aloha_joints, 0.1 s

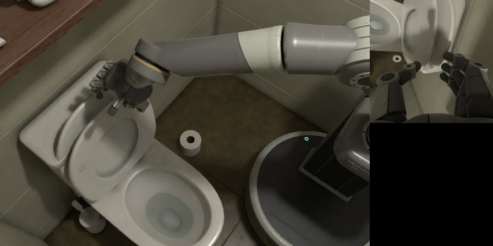R joints 44 35 -19 81 -14 45 14, 421 -655 939, 6 -49 -87, 14 -86 50, 50, tips 0 -38 175, 30 35 178, 0 35 178, -30 35 178. Torso joints 620. Camera 713 -197 1765, -36 -28 -89, -62 79 1
[0.762, 0.608, -0.334, 1.411, -0.253, 0.784, 0.244, 0.33, 0.000, -0.038, 0.175, 0.030, 0.035, 0.178, 0.000, 0.035, 0.178, -0.030, 0.035, 0.178, 0.620]

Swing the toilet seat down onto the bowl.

[0.871, 0.591, -0.251, 1.442, -0.065, 0.701, 0.277, 0.33, 0.000, -0.038, 0.175, 0.030, 0.035, 0.178, 0.000, 0.035, 0.178, -0.030, 0.035, 0.178, 0.620]
